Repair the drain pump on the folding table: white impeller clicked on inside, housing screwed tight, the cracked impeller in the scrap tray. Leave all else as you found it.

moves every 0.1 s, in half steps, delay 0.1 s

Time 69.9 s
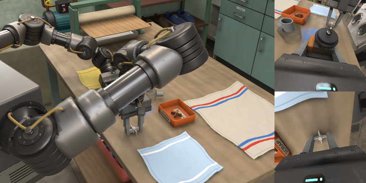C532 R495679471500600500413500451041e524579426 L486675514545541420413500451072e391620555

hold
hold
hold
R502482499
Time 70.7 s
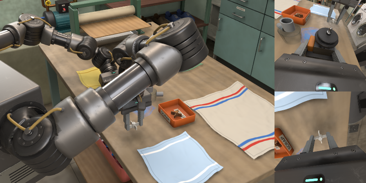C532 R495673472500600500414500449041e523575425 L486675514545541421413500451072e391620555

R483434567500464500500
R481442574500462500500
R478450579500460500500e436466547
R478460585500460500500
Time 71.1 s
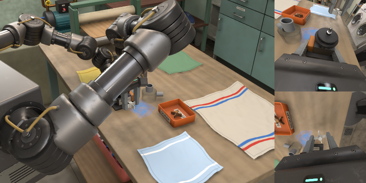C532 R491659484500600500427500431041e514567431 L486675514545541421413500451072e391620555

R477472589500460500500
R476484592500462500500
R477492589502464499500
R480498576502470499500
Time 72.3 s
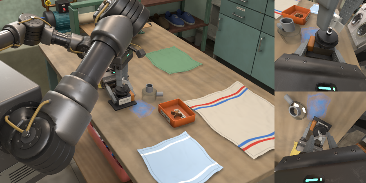C532 R483656514500600500465500406041e489568453 L486675514545541421413500451072e391620555

hold
R502502499
hold
hold
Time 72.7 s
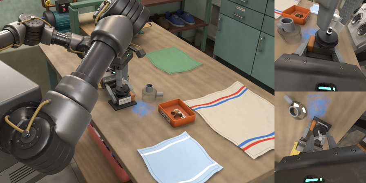C532 R483656514500600500465500406041e489568453 L486675514545541421413500451072e391620555

R502500499
hold
hold
R500502500
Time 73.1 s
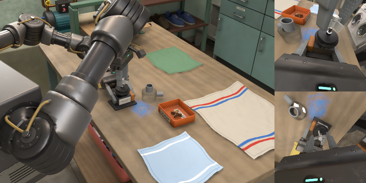C532 R483656514500600500465500406041e490568453 L486675514545541421413500451072e391620555

R500504500
R500508500
R500512500
R500514500
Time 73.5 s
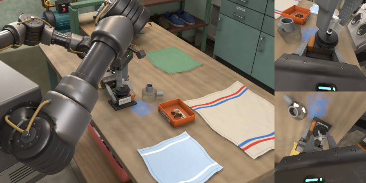C532 R483657514500600500465500406041e490569453 L486675514545541421413500451072e391620555

R502512499
R502508499
hold
hold
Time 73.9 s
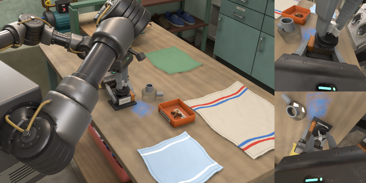C532 R483659514500600500465500406041e490570453 L486675514545541421413500451072e391620555

hold
R502506499
R502514499
R502520499
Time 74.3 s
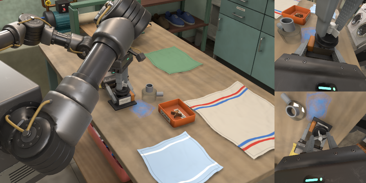C532 R483659514500600500465500406041e490570453 L486675514545541421413500451072e391620555

R502526499
R502532499
R502536499
R502538499
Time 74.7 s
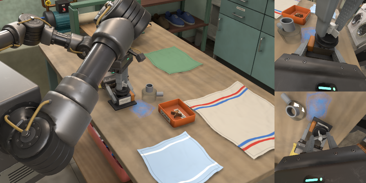C532 R483660514500600501465501406041e491570453 L486675514545541421413500451072e391621555

R502536499498500501500
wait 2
R502526499
R502516499
R502508499
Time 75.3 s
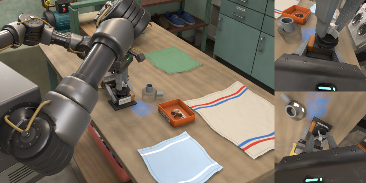C532 R483660514500600500465500406041e491571453 L486675514545541421413500451072e391620555

R502502499
R502498499
R502496499
hold
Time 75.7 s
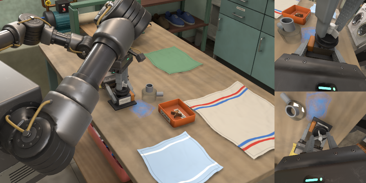C532 R483660514500600500465500406041e490570453 L486675514545541421413500451072e391620555

hold
R502496499500500500512
hold
hold
hold
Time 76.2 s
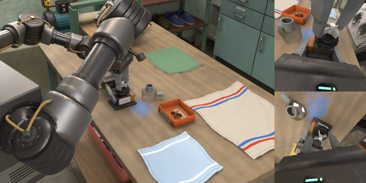C532 R483659514500600500465500406053e490570453 L486675514545541421413500451072e391620555

R502492499
R502474499
R516464504500492500500
R540466510500480500500
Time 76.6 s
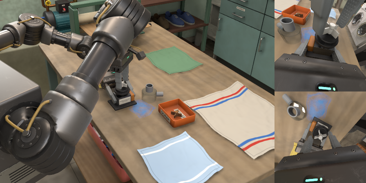C532 R483657514500600500465500406053e490569453 L486675514545541421413500451072e391620555

R565478517500470500500
R579490522500464500500
R581504523500464500500
R581516523500466500500
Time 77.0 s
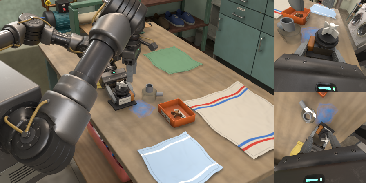C532 R494652517500600500482500402053e488567453 L486675514545541421413500451072e391620555

R572526519500476500500
R552528515
R529524508
R513512503
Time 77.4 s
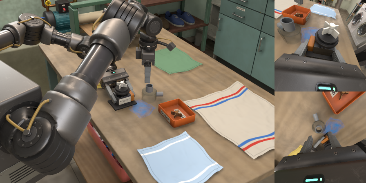C532 R508656521500600500499500400053e488575457 L486675514545541421413500451072e391620555

R504504501
hold
hold
R500514500
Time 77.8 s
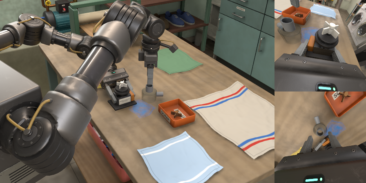C532 R510657522500600500499500400053e488576458 L486675514545542421413500451072e391620555

R500530500
R500542500
R502542499
R502538499
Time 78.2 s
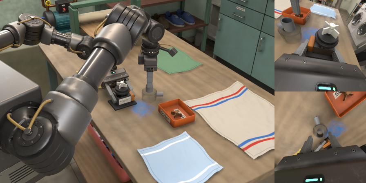C532 R509662522500600500499500400053e489579458 L486675514545541421413500451072e391620555

R502534499
R502520499
hold
hold
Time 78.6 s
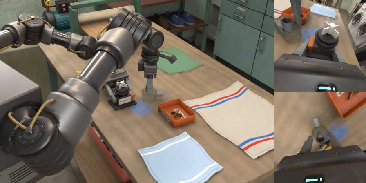C532 R510669522500600500499500400053e491582459 L486675514545541421413500451072e391620555

R499500498500500500469
hold
hold
hold
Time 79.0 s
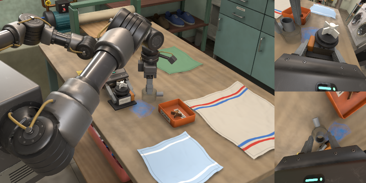C532 R509669522500600500499500400041e491582459 L486675514545541421413500451072e391620555

hold
hold
hold
hold
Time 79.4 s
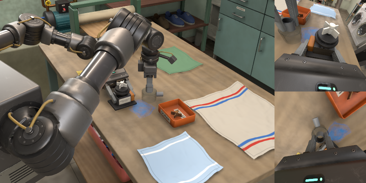C532 R509669522500600500499500400028e491582459 L486675514545541421413500451072e391620555

R502484499
R502462499
R502432501500504500500
R500412500500512500500
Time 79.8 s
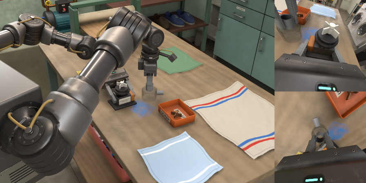C532 R509665522500600500499500400028e490580458 L486675514545541421413500451072e391620555

R498400499500522500500
R488402495500530500500
R466428491500536500500
R444456485500538500500
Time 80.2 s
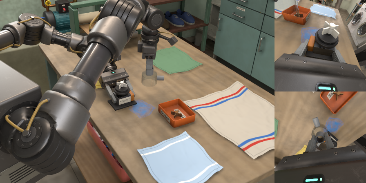C532 R509647522500600500485500401028e485571457 L486675514545541421413500451072e391620555

R423482478500540500500
R416494476501538502500
R423502476501536502500
R432506480501532502500
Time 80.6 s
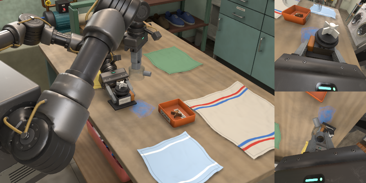C532 R495641518501600500460501409028e485564452 L486675514545541421413500451072e391620555

R450510485498524501500e510506499
R466512491498518501500e509510502
R484510496
hold
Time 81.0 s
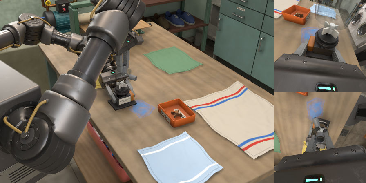C532 R484643515500600500444500417028e487564451 L485675514545541421413500451072e391620555

hold
hold
R502514499
R502528499
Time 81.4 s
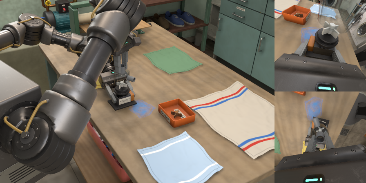C532 R483643515500600500443500418028e487564451 L485675514545541421413500451072e391620555

R500536500
R502532499
R501526498
R501520498500506500500
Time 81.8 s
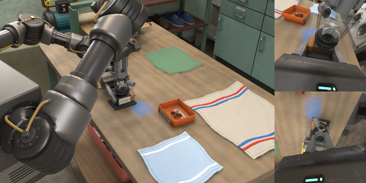C532 R483649515500600500443500418028e489567452 L485675514545541421413500451072e391620555

R502510499500532500500
R502506499500562500500
R501506498500590500500e511514501
R501506498500604500500e506508500
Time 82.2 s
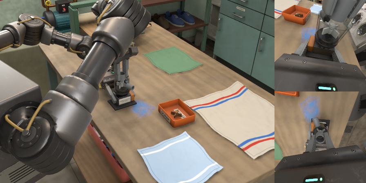C532 R483651515500600500427500431028e490569453 L485675514545541421413500451072e391620555

R501506498500612500500e504504499
R501506498500614500500e502500499
R501506498500614500500
R501506498500612500500e502504501
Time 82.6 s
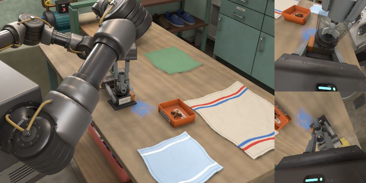C532 R483651515500600500400500500028e491570453 L485675514545541421413500451072e391620555

R501504498500614500500e498498501
R499504498500614500500e498500501
R499504498500614500500e501504502
R499504498500612500500e499500502
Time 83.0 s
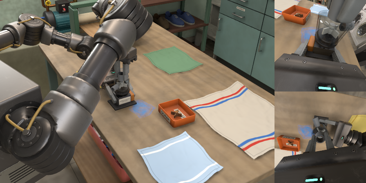C532 R483651515500600500429500570028e491570453 L485675514545541421413500451072e391620555

R499504498500614500500e498498501
R499504498500616500500e501502502
R499504498498614501500e499504502
R499504498500612500500e498500501
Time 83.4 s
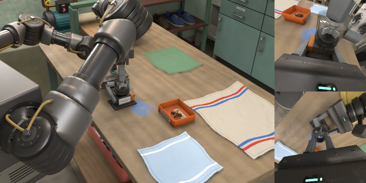C532 R483652515500600500500500600028e491570453 L485675514545541421413500451072e391620555

R499502498500612500500e500500500
R500502500501614502500e502500499
R500502500501614502500e501502502
R500502500500614500500e500502500
